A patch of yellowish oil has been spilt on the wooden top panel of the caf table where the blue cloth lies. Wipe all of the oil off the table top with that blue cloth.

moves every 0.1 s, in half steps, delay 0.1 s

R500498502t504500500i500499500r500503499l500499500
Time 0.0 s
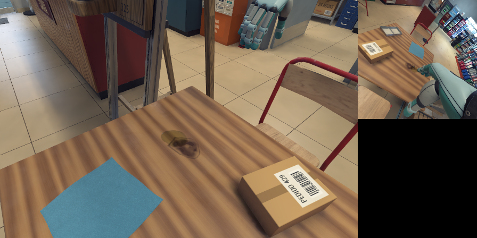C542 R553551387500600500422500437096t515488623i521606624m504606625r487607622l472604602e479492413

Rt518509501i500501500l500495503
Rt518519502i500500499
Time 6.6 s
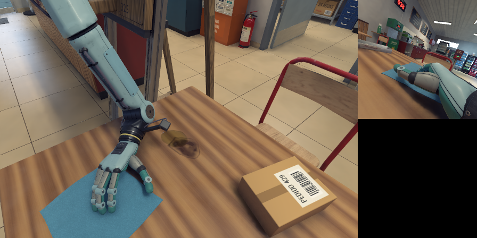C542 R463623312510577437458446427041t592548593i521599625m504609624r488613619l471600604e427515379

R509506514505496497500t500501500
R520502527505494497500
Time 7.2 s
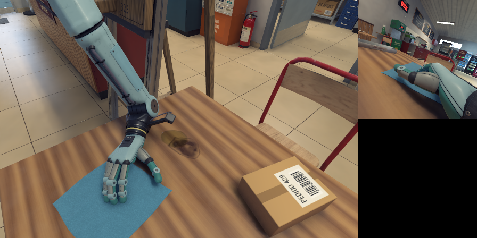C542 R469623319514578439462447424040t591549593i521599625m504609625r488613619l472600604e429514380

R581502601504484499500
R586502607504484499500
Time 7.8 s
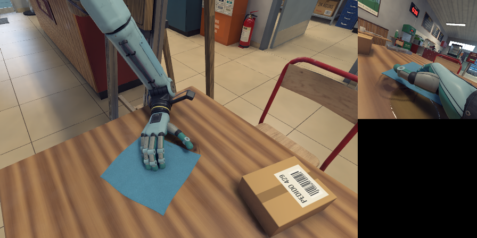C542 R490623345522579442472448419041t592548593i521599625m504609625r488613619l472600605e442513384

R586502605
R582502598502494499500
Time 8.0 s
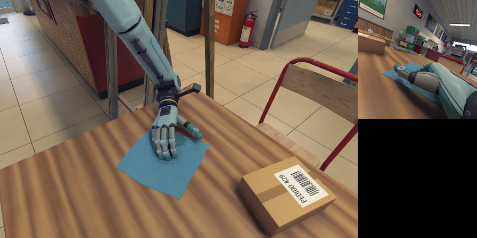C542 R497623354525579444476449418040t592548593i521599625m504609625r488613619l472600605e447514386

R565502591t500499500
R545502587504498499500
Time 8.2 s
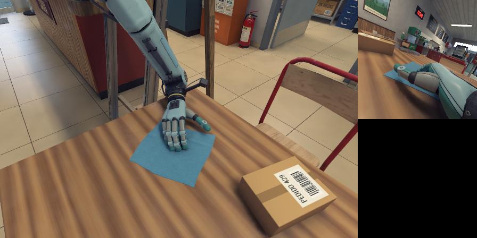C542 R504623361526579444477449417040t592549593i521598625m504609625r488613619l471599605e453515388

R514502581504500499500
R486502575
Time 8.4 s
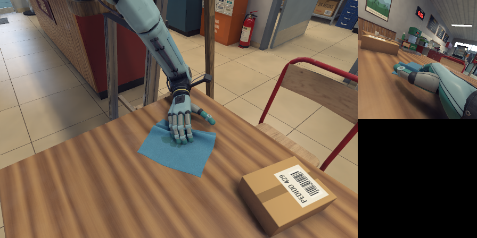C542 R507623368526579445477449417041t592548593i521598625m504609625r488613619l471599605e457516391

R458502558504502499500
R437502539t500501500
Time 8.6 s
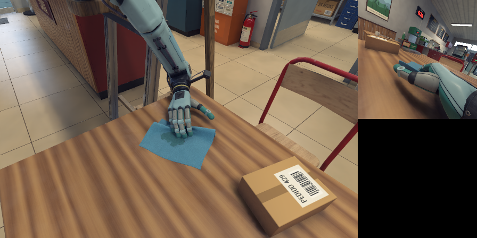C542 R506622374526579445477450417041t592548593i521598625m504609625r488613619l471599605e459517392

R428502508504502499500e459496474
R431502479
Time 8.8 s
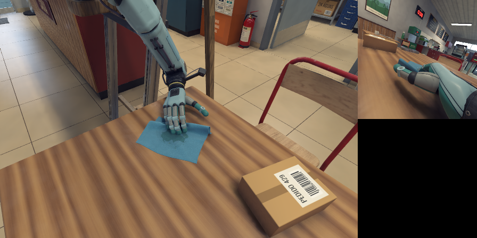C542 R501622377526580445477450417040t592548593i521598625m505609625r489612620l472599605e458517391

R448502453
R470504435
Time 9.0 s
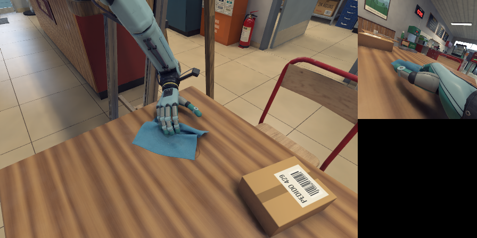C542 R495622375526580445477450416039t592548593i522598625m505608625r489612620l472599605e454517389

R500504430500500500500t500499500
R526506434500498500500
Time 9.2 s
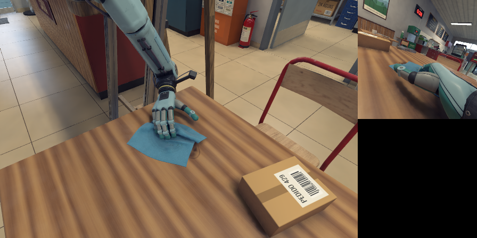C542 R493622370526580445476450417039t592548593i521597625m505608625r489612620l471599605e451515387

R552506455
R567504479
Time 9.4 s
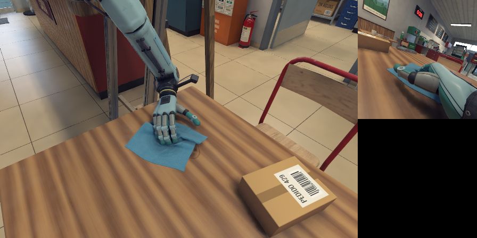C542 R496622364525579444477449417040t592548593i521597625m504608625r488612620l471599605e450515387

R571504513502498499500
R563504540t500501500
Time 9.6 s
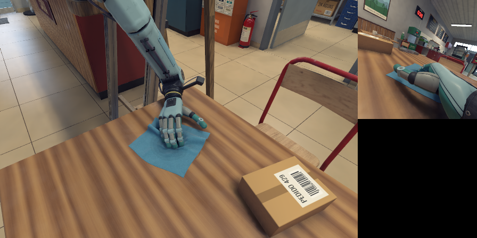C542 R501623362526579444477449417041t592548593i521598625m504609625r487613620l471599605e452515388

R541502563
R515502574504500499500
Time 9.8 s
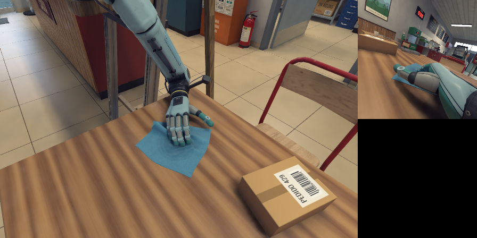C542 R506623366526579444477449417041t592548593i521598625m504609625r487613619l471599605e455516390

R483502572
R457502560504502499500
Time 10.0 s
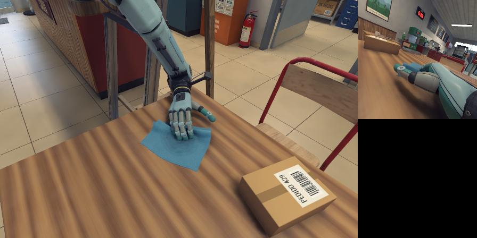C542 R507623372526579445477449417040t592548593i521598625m504609625r488613619l471600605e458517391

R436502534504502499500t500499500
R426502507
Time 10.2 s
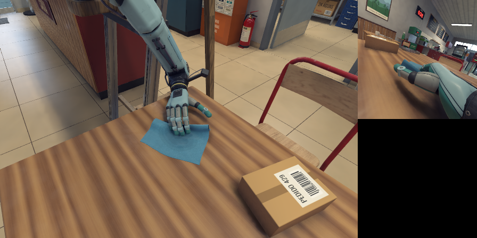C542 R503622376526579445477450417040t592548593i521598625m505609625r488613619l471599605e458518391

R432502476
R446502452
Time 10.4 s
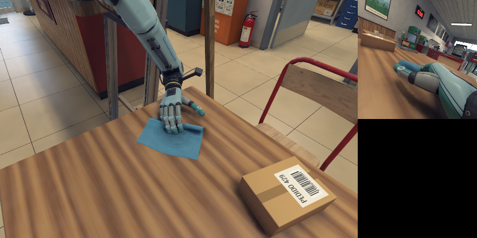C542 R498622377526580445477450416040t592548593i522598625m505609625r489612620l472599605e456517390

R473504434
R501504428502500499500t500501500
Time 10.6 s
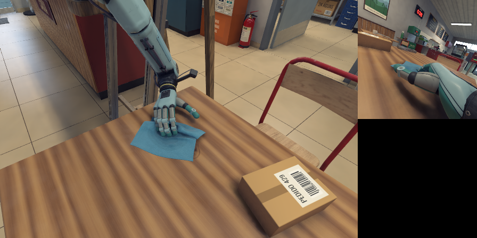C542 R494622372526580445477450417040t592548593i522597625m505608625r489611620l472599605e453516388

R531504438500498500500
R552506455
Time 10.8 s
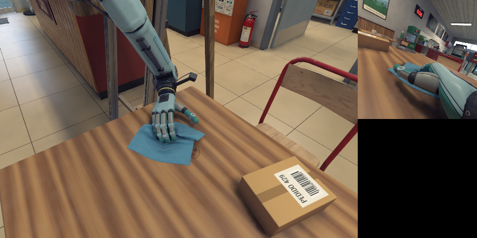C542 R494622366526579445477450417039t592548593i521597625m505608625r488611620l471599605e450515387

R567504485
R571504513
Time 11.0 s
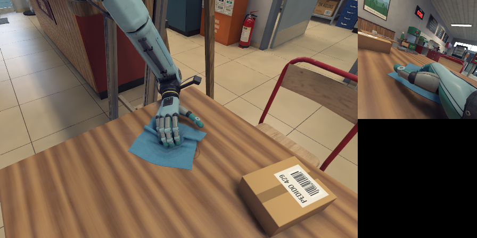C542 R498623363526579444477449417039t592548593i521598625m504609625r487612620l471599605e451514388

R560504543t500499500
R541502561
